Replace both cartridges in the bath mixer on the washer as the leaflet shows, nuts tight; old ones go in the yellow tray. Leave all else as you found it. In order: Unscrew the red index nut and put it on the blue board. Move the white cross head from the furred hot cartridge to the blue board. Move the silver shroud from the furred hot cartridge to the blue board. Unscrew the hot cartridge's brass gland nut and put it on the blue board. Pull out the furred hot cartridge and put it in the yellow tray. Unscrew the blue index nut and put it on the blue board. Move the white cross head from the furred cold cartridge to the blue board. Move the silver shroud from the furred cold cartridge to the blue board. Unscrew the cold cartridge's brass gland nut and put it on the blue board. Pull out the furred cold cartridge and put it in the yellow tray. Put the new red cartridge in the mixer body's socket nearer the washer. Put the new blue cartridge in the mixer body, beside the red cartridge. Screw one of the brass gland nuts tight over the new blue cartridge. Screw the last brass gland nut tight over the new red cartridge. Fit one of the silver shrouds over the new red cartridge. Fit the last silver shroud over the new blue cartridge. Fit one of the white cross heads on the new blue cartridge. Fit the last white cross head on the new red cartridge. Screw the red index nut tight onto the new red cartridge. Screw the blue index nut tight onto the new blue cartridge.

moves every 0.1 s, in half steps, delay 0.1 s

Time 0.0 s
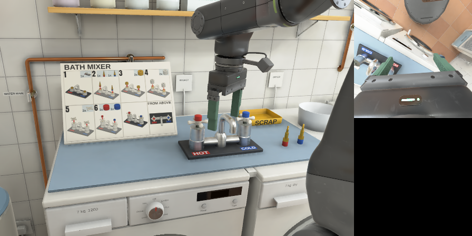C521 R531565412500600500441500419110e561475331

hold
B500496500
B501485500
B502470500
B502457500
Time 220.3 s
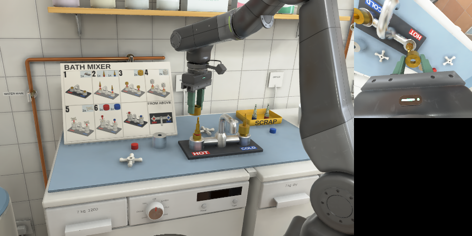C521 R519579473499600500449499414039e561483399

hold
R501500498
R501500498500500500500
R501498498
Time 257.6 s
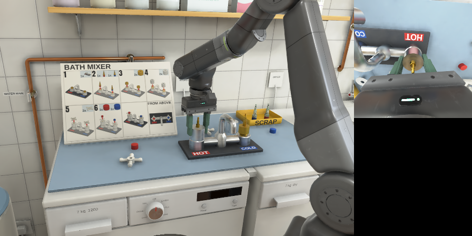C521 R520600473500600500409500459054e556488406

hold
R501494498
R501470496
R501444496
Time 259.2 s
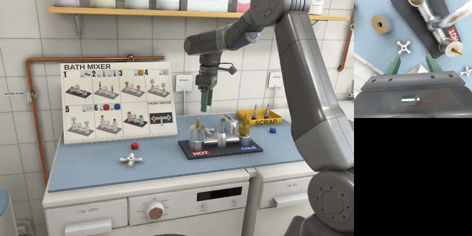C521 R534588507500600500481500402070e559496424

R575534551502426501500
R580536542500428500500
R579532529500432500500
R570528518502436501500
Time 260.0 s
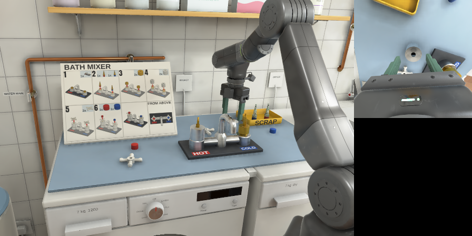C521 R559601519500600499565500424070e568502436

hold
hold
R501522498
R501544498
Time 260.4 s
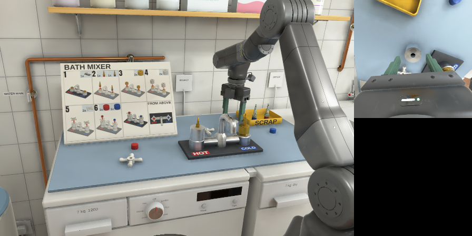C521 R559603519500600500565500424070e568503436

R501546498
R501536498
R501518498
R501504496
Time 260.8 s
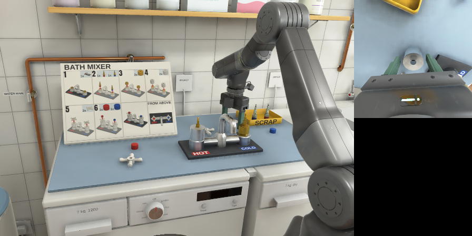C521 R559611519500600500565500424070e567506439

hold
R499498498502500501460
R499498498502500501460
R501498498500500500460
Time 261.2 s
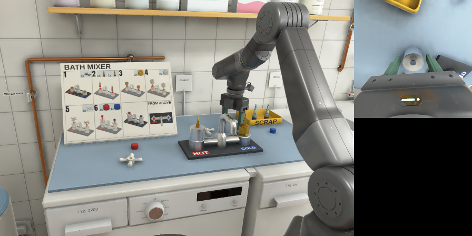C521 R559611519500600500565501424070e567505439

hold
R501498498500500500460
R501498496500500500460
R501498496500500500490
R501498498500500500490
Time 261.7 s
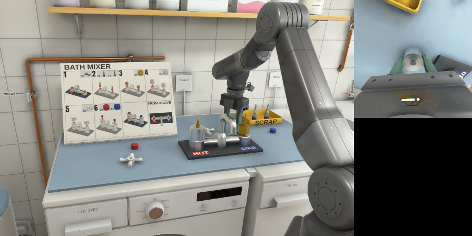C521 R559611519500600500565500424050e567506439

R501498498500500500490
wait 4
R499468496501496498500
R500438494501488498500
R502414480500474500500
R504408466500460500500
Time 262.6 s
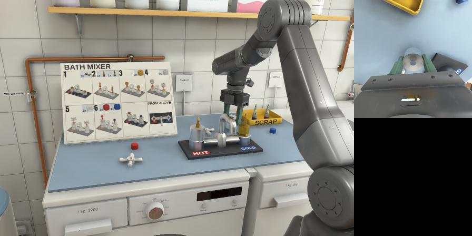C521 R559603518501600500570500429050e568501434

R507408448500452500500
R509418434500446500500
R509430424500444500500
R510442415498444499500
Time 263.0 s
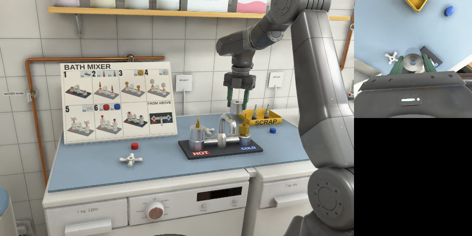C521 R561584506500600501592500460050e572489418

R510458413498446499500
R511474420500448500500
R507492440500454500500
R503504459498462499500
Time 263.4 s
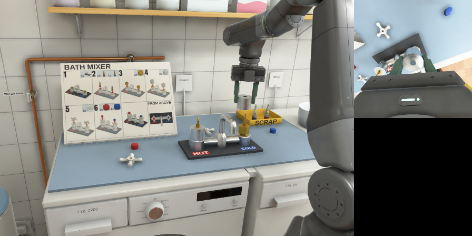C521 R563576489500600501600500500050e576482403

R502506480498478499500
hold
R501500498
hold
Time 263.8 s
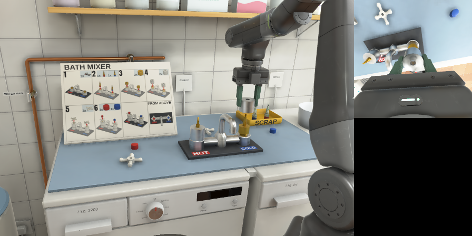C521 R563577485500600500599500514050e576481401

hold
hold
R499514498
R499530498
R501536498
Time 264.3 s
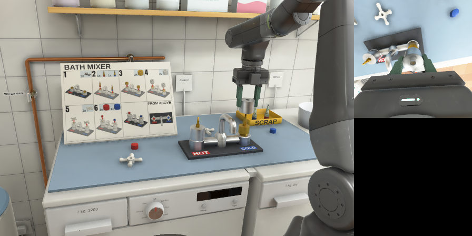C521 R563580485500600500599500514050e576482403

R501534498
R501536498
R501536498
R501534498
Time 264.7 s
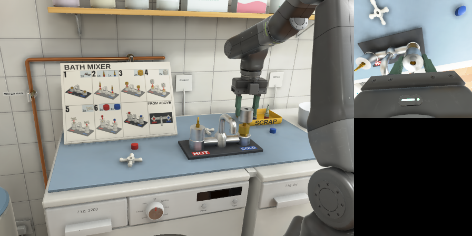C521 R563588485500600500599500514050e574483406

R501534498
R499532498
R499524498
R501512498
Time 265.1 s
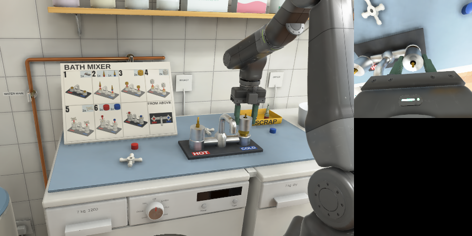C521 R563596485500600500599500514050e573485410

hold
hold
hold
R499504498
R499510498
